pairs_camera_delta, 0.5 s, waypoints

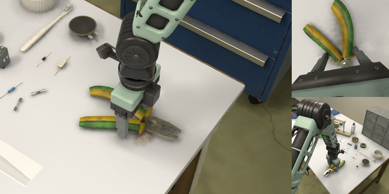R -25 40 1000, -6 62 78, 49 -67 56, 80. Camera 827, 6 -62 -78

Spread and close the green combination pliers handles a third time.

position x=+0 y=+0 z=+0 grip=-25
